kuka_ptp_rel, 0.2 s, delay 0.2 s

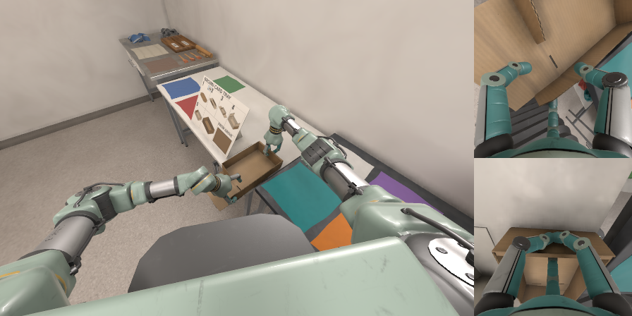R joints 57 20 -45 40 82 -106 -140, 610 -286 841, -5 3 -100, -100 -5 5, 2, tips 0 -5 145, 4 3 146, -15 8 145. L joints 53 23 -88 109 -160 70 8, 423 -50 862, 25 -47 -85, 40 -75 53, 76, tips 0 46 147, 40 -23 147, -40 -23 146. Torso joints 472. Base. Head -10 52. Camera 96 -13 1501, 60 -11 -79, -17 -98 0

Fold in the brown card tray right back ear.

R: GRIP(31.8)
L: PTP_REL {A1 0.23, A2 0.05, A3 0.25, A4 -0.83, A5 0.96, A6 -0.59, A7 -0.70}
L: GRIP(75.3)
